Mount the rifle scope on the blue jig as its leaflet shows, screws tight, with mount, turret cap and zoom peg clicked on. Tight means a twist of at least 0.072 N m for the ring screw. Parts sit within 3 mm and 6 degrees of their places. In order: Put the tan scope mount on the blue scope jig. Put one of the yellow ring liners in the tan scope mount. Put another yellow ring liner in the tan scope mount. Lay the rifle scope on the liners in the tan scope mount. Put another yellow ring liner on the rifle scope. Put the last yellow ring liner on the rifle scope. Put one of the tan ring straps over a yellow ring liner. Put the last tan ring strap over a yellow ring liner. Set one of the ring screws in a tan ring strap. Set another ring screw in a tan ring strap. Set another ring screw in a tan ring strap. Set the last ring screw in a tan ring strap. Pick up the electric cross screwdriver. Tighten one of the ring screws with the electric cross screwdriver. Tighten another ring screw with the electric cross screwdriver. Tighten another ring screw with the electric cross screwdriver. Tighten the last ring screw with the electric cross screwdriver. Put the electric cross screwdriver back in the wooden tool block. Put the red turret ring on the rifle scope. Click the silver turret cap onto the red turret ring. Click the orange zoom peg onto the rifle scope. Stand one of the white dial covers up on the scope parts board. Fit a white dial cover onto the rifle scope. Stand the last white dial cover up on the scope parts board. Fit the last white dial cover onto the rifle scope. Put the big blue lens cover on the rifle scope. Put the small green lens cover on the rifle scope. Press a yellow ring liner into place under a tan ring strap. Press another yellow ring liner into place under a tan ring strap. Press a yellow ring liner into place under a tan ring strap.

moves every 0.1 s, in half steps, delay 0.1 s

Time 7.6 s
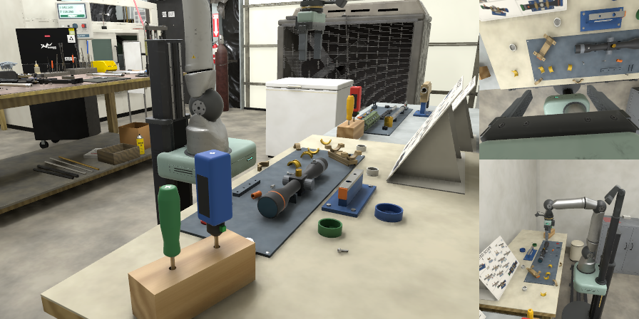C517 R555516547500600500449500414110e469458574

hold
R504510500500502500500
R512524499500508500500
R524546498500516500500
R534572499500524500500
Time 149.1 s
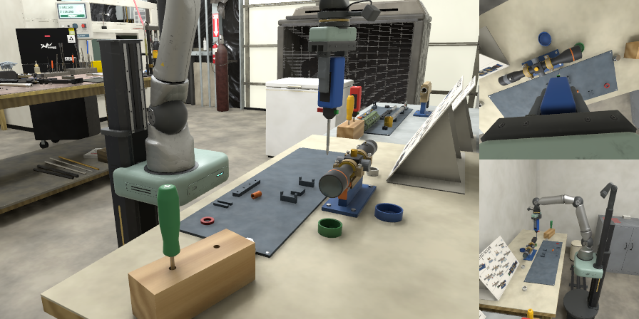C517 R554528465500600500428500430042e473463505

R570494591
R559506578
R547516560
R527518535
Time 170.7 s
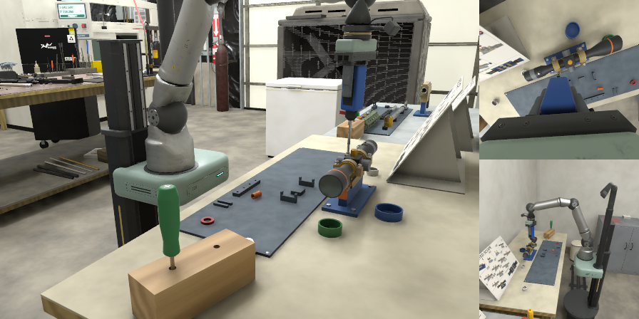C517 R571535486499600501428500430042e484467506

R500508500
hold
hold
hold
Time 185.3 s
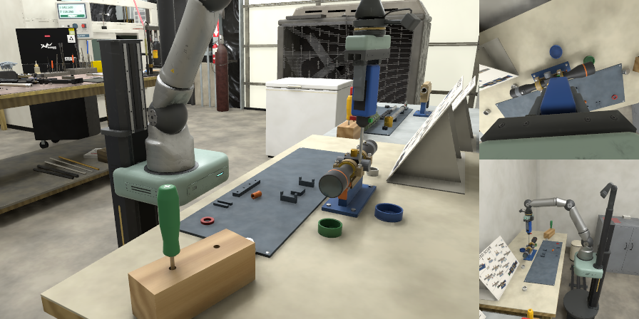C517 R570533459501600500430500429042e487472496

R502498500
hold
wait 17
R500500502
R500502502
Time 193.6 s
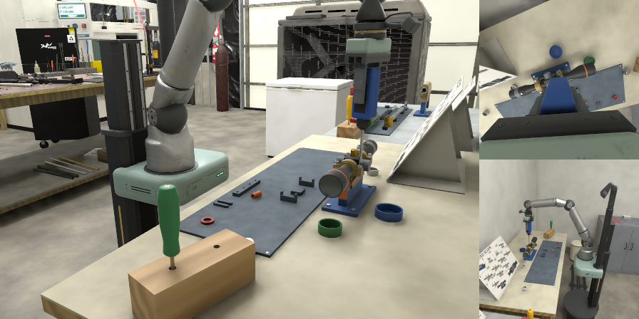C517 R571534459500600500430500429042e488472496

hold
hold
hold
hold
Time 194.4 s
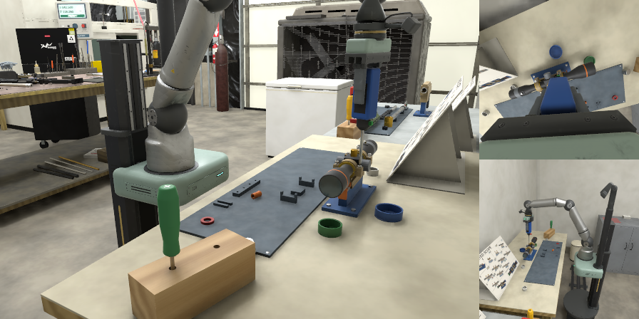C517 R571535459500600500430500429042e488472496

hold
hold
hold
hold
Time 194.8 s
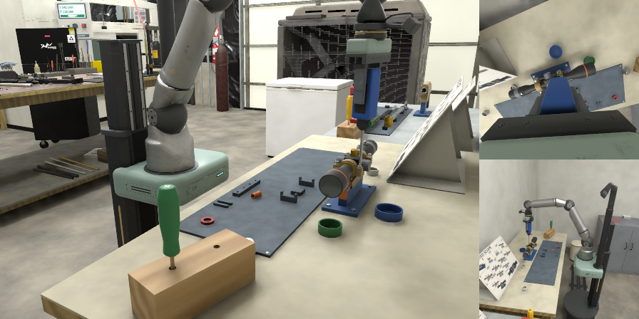C517 R571535459500600500430500429042e488472496

hold
R500508500
hold
hold
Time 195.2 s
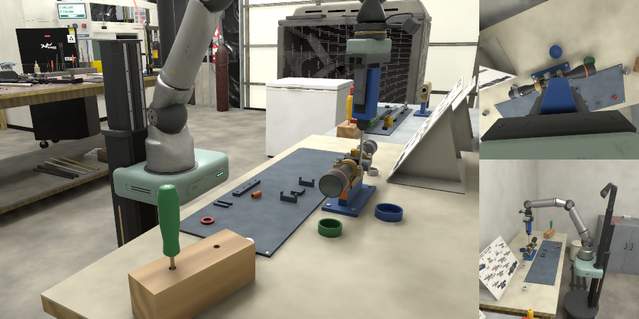C517 R571535459500600500430500429042e488472496

hold
hold
hold
hold
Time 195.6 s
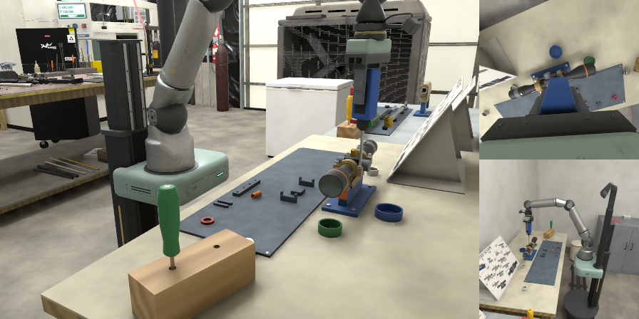C517 R571535459500600500430500429042e488472496

hold
hold
R500506500
R500508500
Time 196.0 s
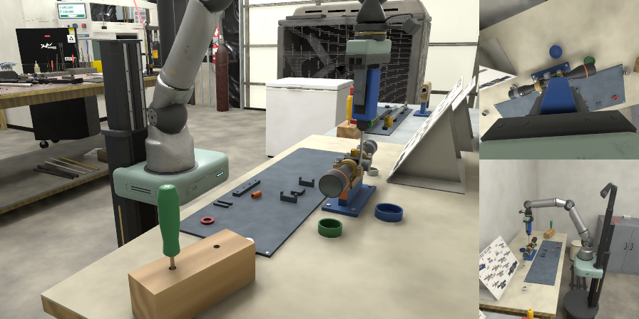C517 R571535459500600500430500429042e488472496

hold
hold
R500506500
hold
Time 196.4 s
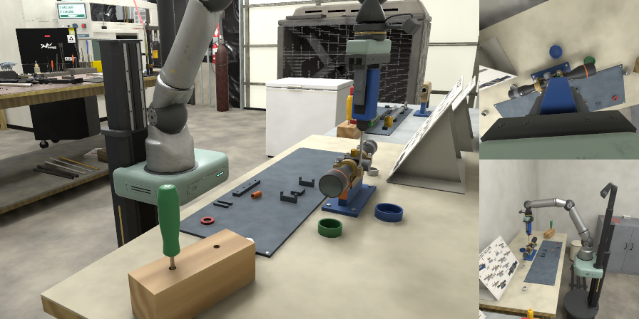C517 R571535459500600500430500428042e488472496

hold
hold
hold
R500508500
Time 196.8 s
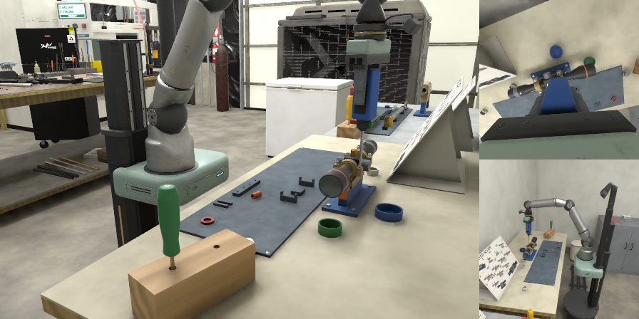C517 R571535459500600500431500427042e488472496

hold
R500498500500500500500
hold
hold
hold
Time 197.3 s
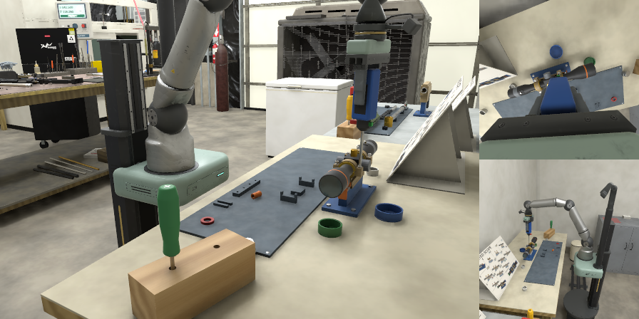C517 R571535459500600500432500427042e488472496

hold
hold
hold
hold
R500496500
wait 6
R500482500
R498470500
R494462503
R489476507
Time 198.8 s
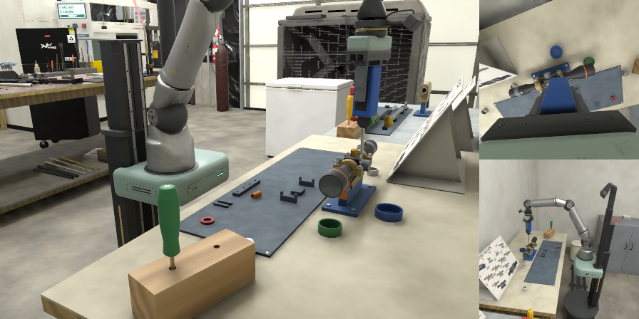C517 R571532459500600500431500427042e488472496

R474482516
R458486524
R453498528
R458512524
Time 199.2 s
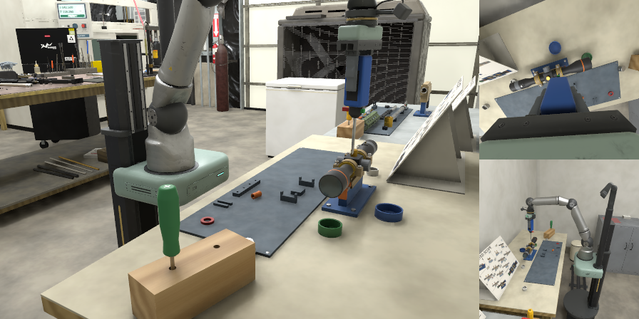C517 R565528462500600499431500427042e483468500

R472518516
R487516509
R498512502
R498502500
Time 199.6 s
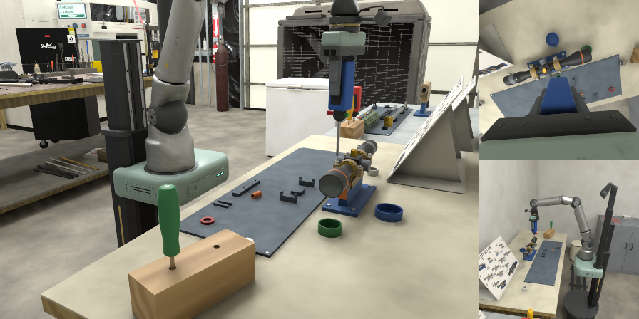C517 R559531466500600499431500427042e477465504

hold
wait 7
R500496500
hold
hold
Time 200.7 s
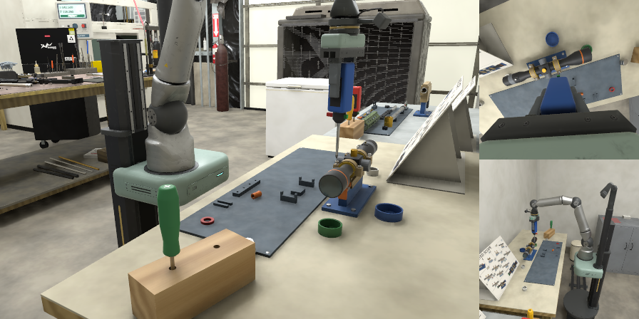C517 R559532466500600500431500427042e477465504

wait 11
R500500500
R500502500
R500502500
R500502500
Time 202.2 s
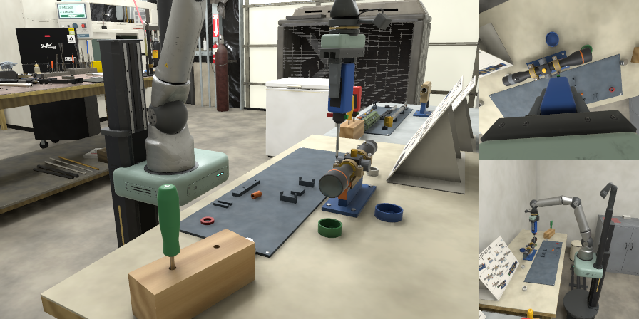C517 R559532466500600500431500427042e477465504

R500502500
R500502500
hold
R500502500
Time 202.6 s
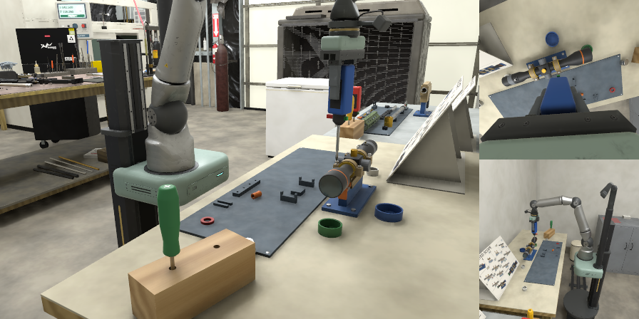C517 R559533466500600500431500427042e477465504

hold
R500502500
hold
R500502502
hold
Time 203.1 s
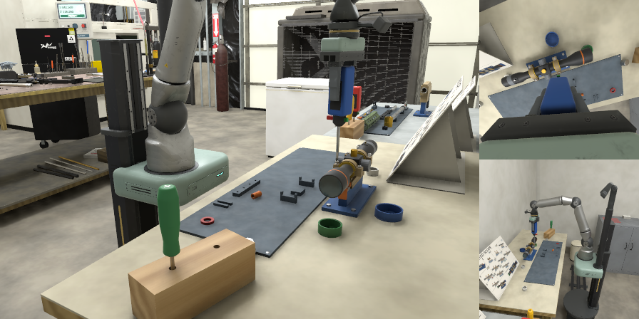C517 R559534466500600499431500427042e477465504

hold
R500498498
hold
hold
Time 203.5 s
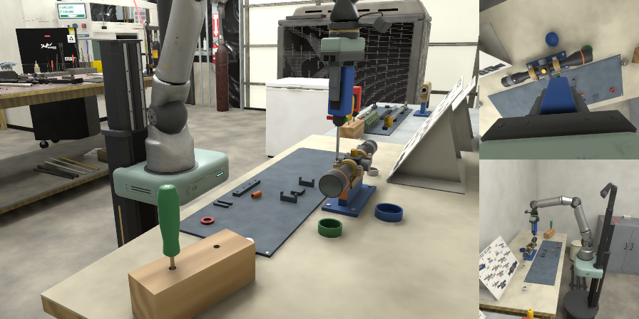C517 R559534466500600499431500427042e477465504

hold
hold
hold
R500500500
hold
hold
R500502500
hold
R500500500
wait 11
R500498500
R500496500
R500494500
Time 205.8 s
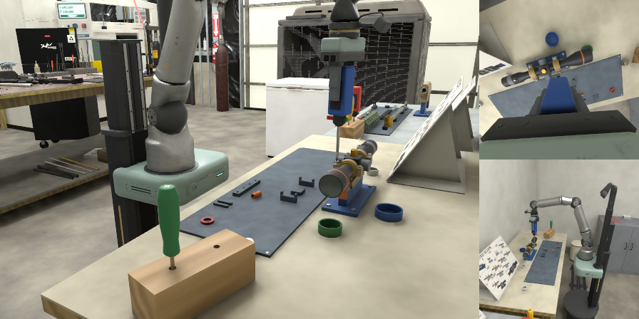C517 R559534466500600500431500427042e477465504

R500492500
hold
R500496500
hold
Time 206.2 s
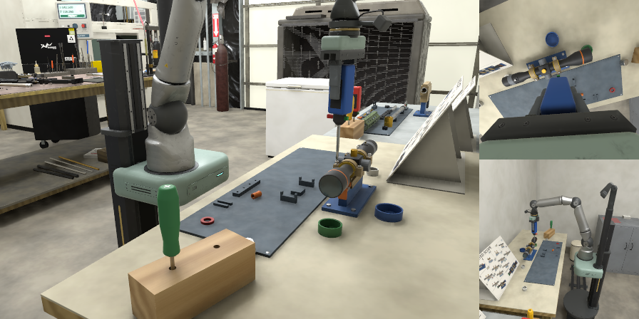C517 R559533466500600500431500427042e477465504

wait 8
R500498502
hold
hold
hold
hold
hold
R498498500
hold
hold
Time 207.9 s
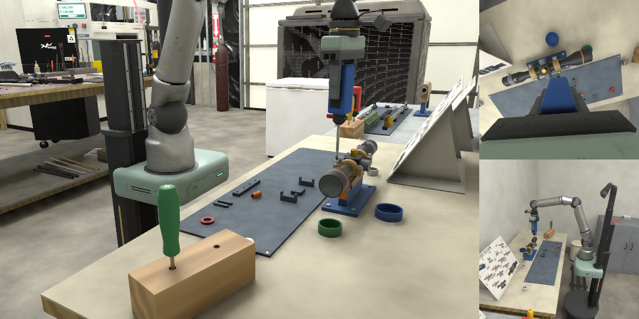C517 R559533466500600500431500427042e477465504

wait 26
R500500502
hold
R500502500
R500502500
R500502500
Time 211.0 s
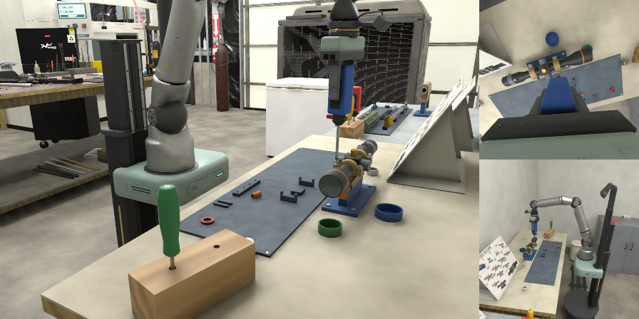C517 R559533466500600500431500427042e477465504

hold
R500502500
hold
hold
hold
R500500502
R500498500500500500500
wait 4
R500500500
R500502500
R500506500
hold
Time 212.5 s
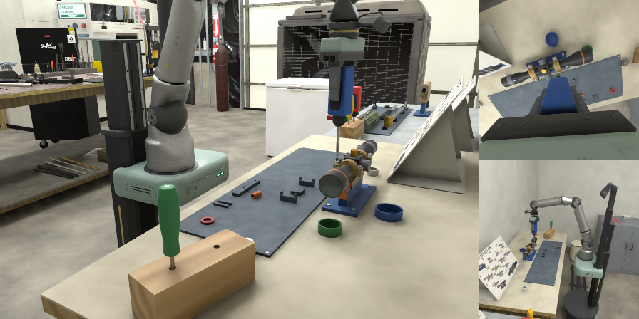C517 R559534466500600499431500427042e477465504

hold
hold
hold
R500508500
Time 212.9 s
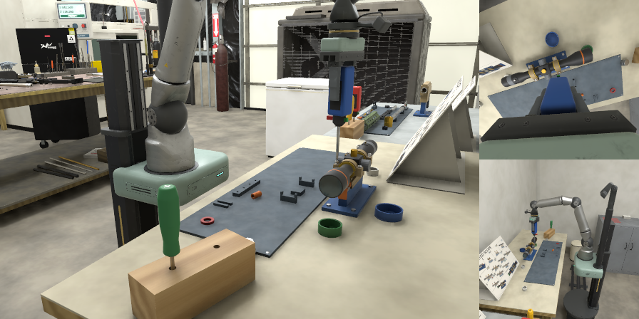C517 R559534466500600499431500427042e477465504

hold
R500506500
hold
hold
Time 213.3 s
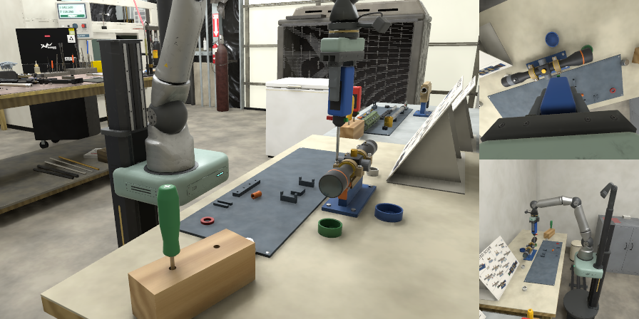C517 R559534466500600499431499427042e477465504

hold
hold
R500506500
hold
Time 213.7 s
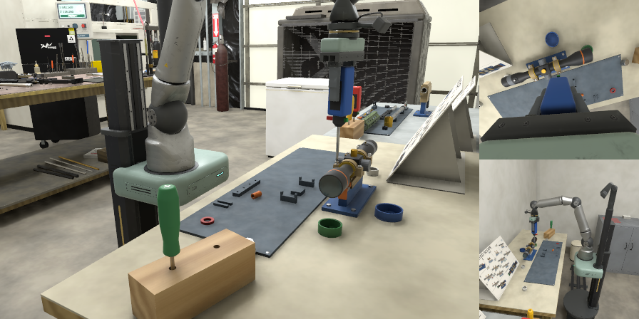C517 R559534466500600499431499427042e477465504

hold
R500508500
hold
R500506500
